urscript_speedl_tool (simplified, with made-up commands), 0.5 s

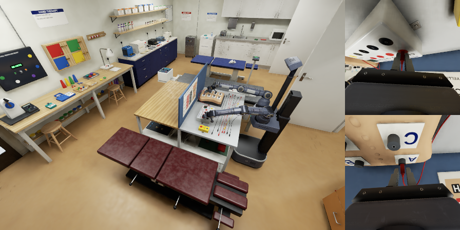R 479 1149 1892, -65 72 25, -35 0 -94, 20. L 377 1188 1377, -29 72 63, -91 0 -42, 11. Base. Camera 1270, -1 64 77, 100 2 0

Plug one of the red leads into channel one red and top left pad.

right: speedl(in_tool([-0.001, 0.001, -0.001, 0.00, 0.00, 0.00]), a=5)
right: rq_move(195)
left: speedl(in_tool([-0.001, -0.001, -0.001, 0.00, 0.00, 0.00]), a=5)
left: rq_move(195)
set_base([0.000, 0.000, 0.000])
